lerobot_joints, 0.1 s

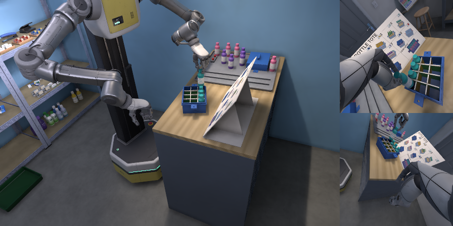R joints 35 71 -55 108 94 -43 -40, 551 -327 981, 0 0 -100, 34 94 0, 31, tips 13 18 134, 16 83 135, 7 47 80, -11 44 71. L joints 28 44 -56 126 14 -81 64, 541 145 1012, 0 0 -100, -99 16 0, 8, tips 16 -34 134, 18 -66 136, 7 -49 67, -11 -47 60. Torso joints 912. Base. Camera 1272 -845 1700, -56 54 -62, 75 66 -11
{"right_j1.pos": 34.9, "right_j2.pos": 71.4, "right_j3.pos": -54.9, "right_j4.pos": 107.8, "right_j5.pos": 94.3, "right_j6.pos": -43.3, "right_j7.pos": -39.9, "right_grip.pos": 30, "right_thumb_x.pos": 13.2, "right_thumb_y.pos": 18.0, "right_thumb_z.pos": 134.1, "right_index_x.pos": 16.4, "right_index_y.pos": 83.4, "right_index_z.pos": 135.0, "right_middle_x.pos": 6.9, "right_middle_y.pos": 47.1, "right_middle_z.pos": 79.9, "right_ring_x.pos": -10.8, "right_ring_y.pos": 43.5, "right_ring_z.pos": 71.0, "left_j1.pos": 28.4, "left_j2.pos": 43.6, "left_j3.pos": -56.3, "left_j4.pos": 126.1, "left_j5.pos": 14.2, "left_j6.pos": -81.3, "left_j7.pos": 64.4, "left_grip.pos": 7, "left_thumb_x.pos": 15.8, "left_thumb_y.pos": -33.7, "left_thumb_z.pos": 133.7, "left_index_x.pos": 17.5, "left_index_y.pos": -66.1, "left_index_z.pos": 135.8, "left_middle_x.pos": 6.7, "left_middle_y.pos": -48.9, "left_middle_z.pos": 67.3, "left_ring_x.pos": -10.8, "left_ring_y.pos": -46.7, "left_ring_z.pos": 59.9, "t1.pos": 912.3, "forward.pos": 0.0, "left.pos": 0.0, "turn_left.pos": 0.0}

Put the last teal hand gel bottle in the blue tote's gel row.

{"right_j1.pos": 34.9, "right_j2.pos": 71.4, "right_j3.pos": -54.9, "right_j4.pos": 107.9, "right_j5.pos": 94.2, "right_j6.pos": -43.3, "right_j7.pos": -39.9, "right_grip.pos": 30, "right_thumb_x.pos": 13.0, "right_thumb_y.pos": 17.9, "right_thumb_z.pos": 134.1, "right_index_x.pos": 16.5, "right_index_y.pos": 83.4, "right_index_z.pos": 135.0, "right_middle_x.pos": 6.9, "right_middle_y.pos": 47.2, "right_middle_z.pos": 79.6, "right_ring_x.pos": -10.8, "right_ring_y.pos": 43.9, "right_ring_z.pos": 70.8, "left_j1.pos": 27.5, "left_j2.pos": 43.4, "left_j3.pos": -56.7, "left_j4.pos": 125.1, "left_j5.pos": 12.9, "left_j6.pos": -79.8, "left_j7.pos": 64.3, "left_grip.pos": 0, "left_thumb_x.pos": 23.8, "left_thumb_y.pos": -58.7, "left_thumb_z.pos": 124.7, "left_index_x.pos": 21.5, "left_index_y.pos": -40.3, "left_index_z.pos": 124.8, "left_middle_x.pos": 6.7, "left_middle_y.pos": -48.5, "left_middle_z.pos": 67.8, "left_ring_x.pos": -10.8, "left_ring_y.pos": -46.7, "left_ring_z.pos": 59.8, "t1.pos": 912.3, "forward.pos": -0.2, "left.pos": 0.0, "turn_left.pos": 0.0}
